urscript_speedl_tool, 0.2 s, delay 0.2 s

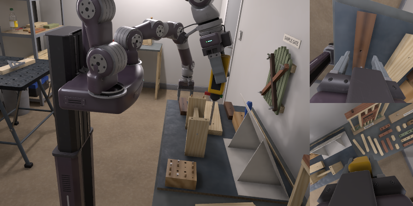R 202 220 708, 36 92 -14, -37 0 -93, 46. L 229 651 1559, 0 100 -1, 100 0 -6, 68. Base. Camera 1572, 2 41 91, 100 -6 0

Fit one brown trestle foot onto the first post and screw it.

speedl(in_tool([0.001, 0.002, 0.001, 0.00, 0.00, 0.00]), a=5) # right
rq_move(157) # right
speedl(in_tool([-0.002, 0.001, -0.001, 0.00, 0.00, 0.00]), a=5) # left
rq_move(71) # left
set_base([0.000, 0.000, 0.00])
